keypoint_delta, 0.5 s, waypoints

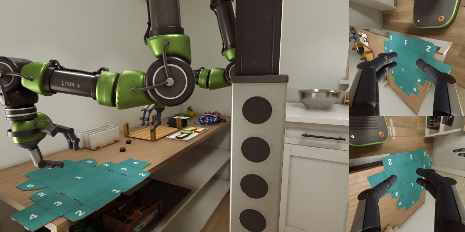R -113 203 891, -32 77 -55, -39 -64 -66, 40, tips 0 -29 146, 12 28 147, -12 28 147. L -304 203 563, 33 76 55, -39 64 -66, 39, tips 0 29 146, 12 -28 147, -12 -28 147. Base. Camera 407, -1 18 98, 100 3 0

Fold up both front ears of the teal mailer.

R504499500497497496501503502t500500500i500501500m500500500 L504499499497502498501497504t500500500i500500501m500500501 B538520482
